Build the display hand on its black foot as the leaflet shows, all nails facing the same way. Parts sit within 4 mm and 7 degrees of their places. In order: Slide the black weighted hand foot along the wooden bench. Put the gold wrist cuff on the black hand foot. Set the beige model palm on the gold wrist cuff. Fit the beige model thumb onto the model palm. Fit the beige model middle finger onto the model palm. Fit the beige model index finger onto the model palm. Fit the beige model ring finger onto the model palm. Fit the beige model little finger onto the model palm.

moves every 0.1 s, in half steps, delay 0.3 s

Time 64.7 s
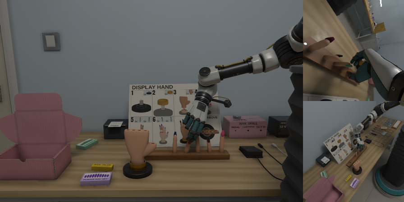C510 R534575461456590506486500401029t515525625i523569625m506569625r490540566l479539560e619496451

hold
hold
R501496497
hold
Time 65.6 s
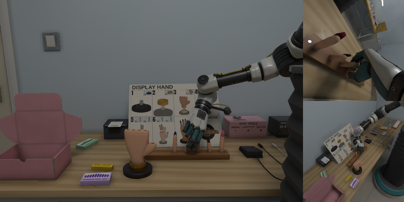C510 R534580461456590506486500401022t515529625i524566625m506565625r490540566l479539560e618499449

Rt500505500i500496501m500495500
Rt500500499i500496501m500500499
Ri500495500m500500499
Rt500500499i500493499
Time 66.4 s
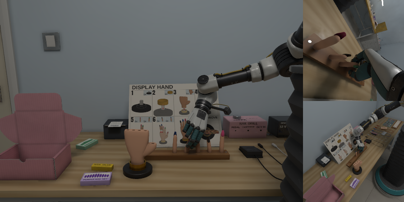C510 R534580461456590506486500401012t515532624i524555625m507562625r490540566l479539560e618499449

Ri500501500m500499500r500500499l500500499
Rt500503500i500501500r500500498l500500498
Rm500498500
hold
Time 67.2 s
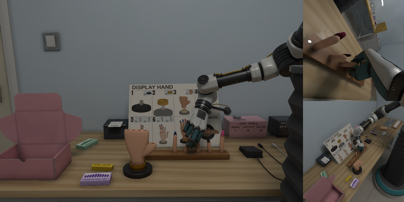C510 R534580461456590506486500401009t515533624i524553625m507561626r490540564l479539558e618499449

hold
R499498498
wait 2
R499494498
R499490498
R499482498
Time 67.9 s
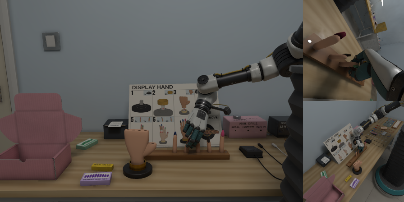C510 R534580461456590506486500401009t515533624i524553625m507561625r490540563l479539558e618499449

R499474498
R498464497
R492456491
R480446477500502500500
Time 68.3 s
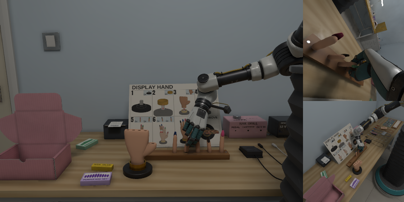C510 R534577461456590506486500401009t515533624i524553625m507561625r490540563l479539558e619497450

R465438466500506500500
R449430450500508500500
R437426439500510500500
R430428432500512500500
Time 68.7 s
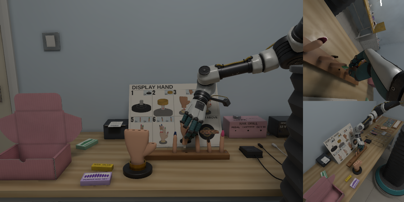C510 R530567458457590507484500401009t515533624i524553625m507561625r490540563l479539558e621491454

R428436430500512500500
R428448433500512500500
R428462433498510501500
R437480439498510501500
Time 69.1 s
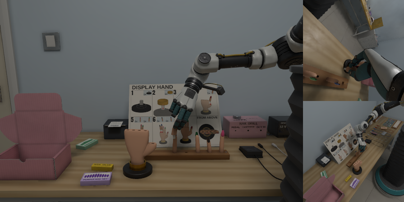C510 R517554445458590511477500403009t515533624i524553625m507561625r490540563l479539558e618496452

R447492447500508500500
R464508464500506500500
R478516479500504500500
R490518490
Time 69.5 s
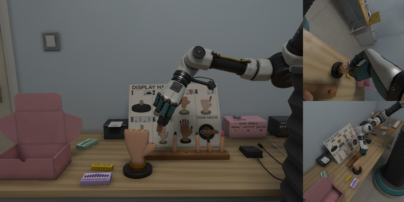C510 R504549433458590513470500405009t515533624i524553625m507561625r490540563l479539558e607511438

R498512494
R502506499
hold
hold
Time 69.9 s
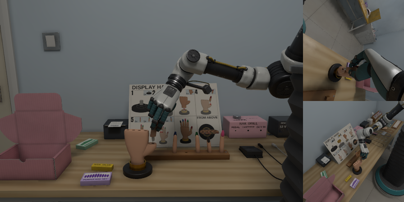C510 R501552431459590513468500405009t515533624i524553625m507561625r490540563l479539558e603515432

hold
R499496496503500501500
R499498496504498502500
R502498496506496505500
R502500496506496508500
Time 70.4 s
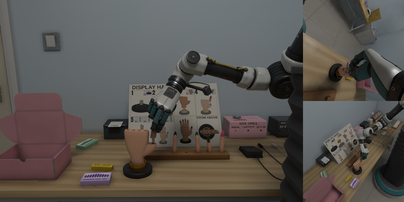C510 R501553431458590514469500405009t515533624i524553625m507561625r490540563l479539558e603515432

R502502496504498507500
R502506496505498504500
R501508497
R501510497
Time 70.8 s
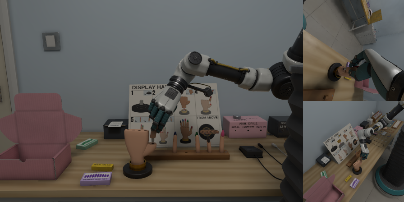C510 R502553430454588516471502404009t515533624i524553625m507561625r490540563l479539558e605516431

R499508498
R499504498
R499500498
hold
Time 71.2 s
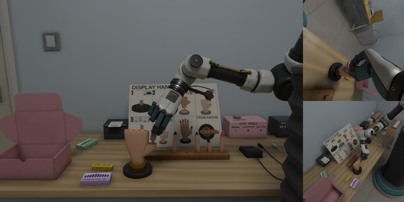C510 R502556430454587517471503404009t515533624i524553625m507561625r490540563l479539558e605517429

R501498497
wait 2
R501502497
R501508497
R499510498
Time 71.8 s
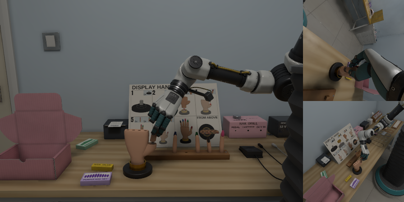C510 R502556430454587517471503404009t515533624i524553625m507561625r490540563l479539558e605517429

R499510498
hold
hold
hold
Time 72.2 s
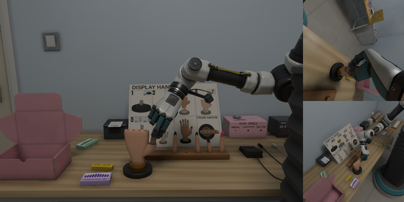C510 R501558430454587517471503404009t515533624i524553625m507561625r490540563l479539558e605517428

Rt500501500m500499500
Rt500501500m500499500
Rt500498500i500502500m500502500
Rt500496500i500505500m500505500
Rt500495500i500506500m500505500
Rt500497500i500509501m500503500r500500501
Ri500508501r500500502l500500501
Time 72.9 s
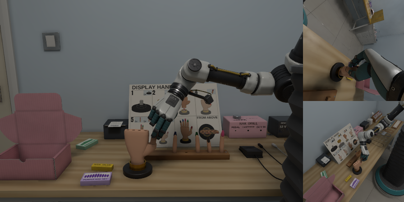C510 R502559430454587517471503404012t515531624i524554624m507563625r490540563l479539558e605518428

Rl500500502
R501494497i500503500
R501490497r500500501
R501480497i500501500
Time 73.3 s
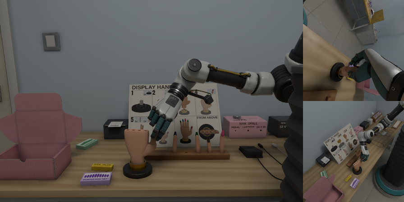C510 R502559430454587517471503404021t515528624i524564625m507566625r490540565l478539558e605518428

R499468498
R502456499500502500500t500499500i500502500m500501500
R506446501500508500500
R519448507500518500500
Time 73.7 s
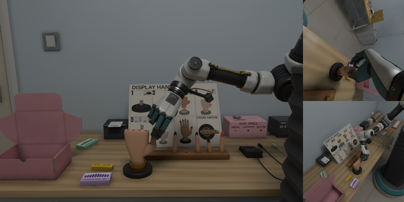C510 R502555430454587517471503404022t515528624i524565625m507566625r490540566l478539559e605517429

R532460512500532500500
R545476516499544498500
R551488518497554499500
R556494518497558499500
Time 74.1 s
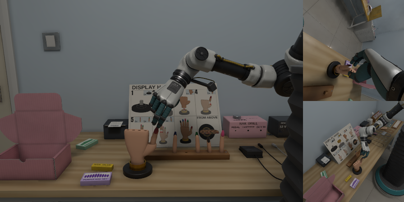C510 R505546432456587523460503409024t515527624i524567625m507566625r490540566l478539559e611512436

R557498520498560501500
R553498522500560500500
R553498522499562498500
R555498523499562498500
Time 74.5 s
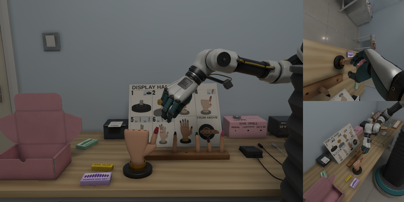C510 R517545437468588536428502431024t515527624i524567625m507566625r490540566l478539559e626508437

R555500523498562501500
R554500526500562500500
R553498525500560500500
R554498526499560498500
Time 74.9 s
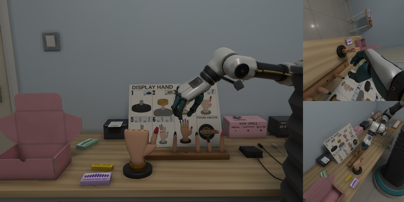C510 R529545443486588545406501467024t515527624i524567625m507566625r490540566l478539559e636508432

R552498527499560498500
R552502527500562500500
R552504527500562500500
R555516528498562501500
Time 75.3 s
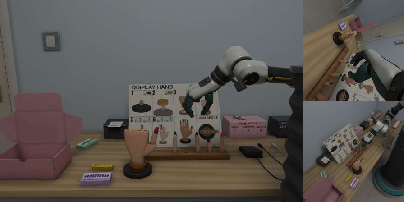C510 R541545448505589545400501508024t515527624i524567625m507567625r490540566l478539559e641510427

R553532529500560500500
R555552528500560500500
R552566527500560500500
R548574525500556500500
